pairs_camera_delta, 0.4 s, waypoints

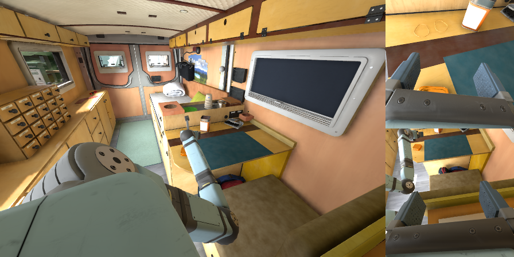R 447 91 168, -20 -4 98, 95 -23 19, 94. L -11 36 902, 8 -4 100, 100 5 -8, 94. Camera 565, 0 -88 -47

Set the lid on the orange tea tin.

R: position x=+0 y=+0 z=+0 | L: position x=-26 y=+61 z=-29 rotation rx=+0.6 ry=-2.6 rz=-1.4
